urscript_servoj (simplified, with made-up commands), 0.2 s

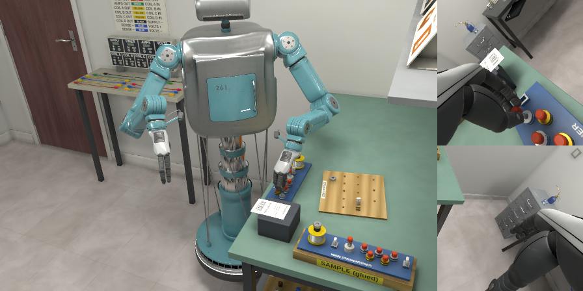R joints 31 35 -13 118 30 -96 26, 492 -283 1021, 0 0 -100, 100 0 0, 96, tips 15 -12 123, 21 106 124, 4 106 125. L joints 32 29 -41 102 37 -67 5, 482 118 885, 0 0 -100, -79 62 0, 8, tips 15 -35 125, 24 -58 125, 7 -58 125. Torso joints 370. Base. Camera 1696 -190 1778, -87 6 -49, 12 99 -7
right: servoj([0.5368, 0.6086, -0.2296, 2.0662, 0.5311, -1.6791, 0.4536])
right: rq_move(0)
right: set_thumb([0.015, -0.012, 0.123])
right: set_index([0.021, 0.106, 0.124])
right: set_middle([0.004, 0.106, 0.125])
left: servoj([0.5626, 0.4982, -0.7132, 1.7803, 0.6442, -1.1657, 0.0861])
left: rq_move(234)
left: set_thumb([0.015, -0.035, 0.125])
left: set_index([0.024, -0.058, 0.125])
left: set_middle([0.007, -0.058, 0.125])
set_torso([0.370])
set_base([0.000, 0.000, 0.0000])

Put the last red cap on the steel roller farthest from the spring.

left: servoj([0.5571, 0.4994, -0.7139, 1.7737, 0.6435, -1.1540, 0.0801])
left: rq_move(255)
left: set_thumb([0.016, -0.041, 0.122])
left: set_index([0.023, -0.054, 0.124])
left: set_middle([0.006, -0.056, 0.125])
set_base([0.000, 0.000, -0.0004])
